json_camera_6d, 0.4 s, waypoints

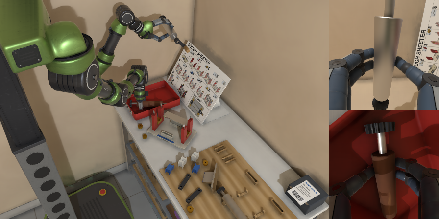R -132 -36 1775, 2 45 90, 2 -90 44, 30, tips 0 -23 144, 12 24 147, -12 25 146. L 21 -388 1489, 94 -9 34, -16 75 64, 29, tips 0 24 144, 12 -22 146, -12 -22 146. Base. Camera 1223, 0 -73 -69
{"right": {"position": [-0.132, -0.036, 1.775], "rotation": [-1.000, -0.010, 0.025, 0.020, -0.895, 0.445], "gripper": 0.030, "thumb": [0.000, -0.023, 0.144], "index": [0.012, 0.024, 0.147], "middle": [-0.012, 0.025, 0.146]}, "left": {"position": [0.021, -0.388, 1.489], "rotation": [0.314, 0.651, -0.691, -0.159, 0.753, 0.638], "gripper": 0.029, "thumb": [0.000, 0.024, 0.144], "index": [0.012, -0.022, 0.146], "middle": [-0.012, -0.022, 0.146]}, "base": [0.000, 0.000, 0.000]}

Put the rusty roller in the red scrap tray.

{"right": {"position": [-0.132, -0.038, 1.773], "rotation": [-1.000, -0.016, 0.024, 0.025, -0.896, 0.444], "gripper": 0.039, "thumb": [0.000, -0.027, 0.145], "index": [0.012, 0.029, 0.147], "middle": [-0.012, 0.029, 0.147]}, "left": {"position": [0.021, -0.388, 1.488], "rotation": [0.314, 0.653, -0.689, -0.159, 0.752, 0.640], "gripper": 0.014, "thumb": [0.000, -0.006, 0.131], "index": [0.012, 0.002, 0.137], "middle": [-0.012, 0.003, 0.135]}, "base": [0.000, 0.000, 0.000]}
